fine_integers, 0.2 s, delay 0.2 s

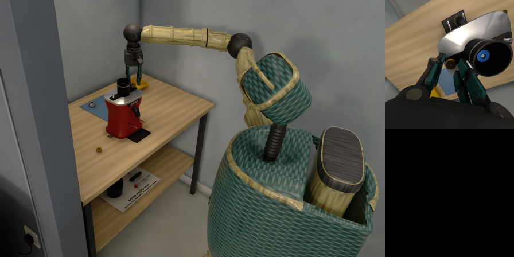R 761 -451 248, 0 0 -100, 81 59 0, 31. Base. Camera 58 809 991, 24 -79 -57, -93 -35 10
76092,-45114,24760,-14199,-27973,27,3140,0,0,0

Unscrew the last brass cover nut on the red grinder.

76048,-45084,24731,-24498,-19567,-6,3140,4,1,-2
